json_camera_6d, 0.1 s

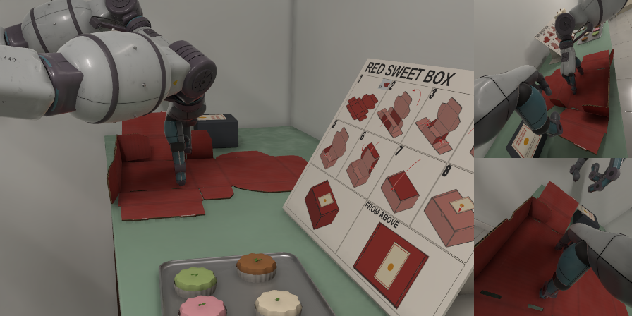R -123 22 1102, 1 97 25, -12 -25 96, 72, tips 21 -7 153, 20 117 156, 9 55 83. L -187 -161 1243, 11 98 15, -77 -1 64, 30, tips 24 -24 137, 24 -94 141, 8 -54 97. Base. Camera 318, 0 -97 -25
{"right": {"position": [-0.123, 0.022, 1.102], "rotation": [-0.993, 0.040, -0.109, -0.116, -0.250, 0.961], "gripper": 0.072, "thumb": [0.021, -0.007, 0.153], "index": [0.020, 0.117, 0.156], "middle": [0.009, 0.055, 0.083]}, "left": {"position": [-0.187, -0.161, 1.243], "rotation": [-0.627, 0.188, -0.756, -0.771, -0.009, 0.637], "gripper": 0.030, "thumb": [0.024, -0.024, 0.137], "index": [0.024, -0.094, 0.141], "middle": [0.008, -0.054, 0.097]}, "base": [0.000, 0.000, 0.000]}

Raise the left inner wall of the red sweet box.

{"right": {"position": [-0.124, 0.035, 1.103], "rotation": [-0.993, 0.032, -0.113, -0.118, -0.246, 0.962], "gripper": 0.057, "thumb": [0.021, -0.001, 0.154], "index": [0.022, 0.118, 0.156], "middle": [0.009, 0.055, 0.083]}, "left": {"position": [-0.186, -0.160, 1.244], "rotation": [-0.627, 0.186, -0.756, -0.771, -0.010, 0.637], "gripper": 0.086, "thumb": [0.025, 0.005, 0.154], "index": [0.027, -0.124, 0.155], "middle": [0.006, -0.102, 0.152]}, "base": [0.000, 0.000, 0.000]}
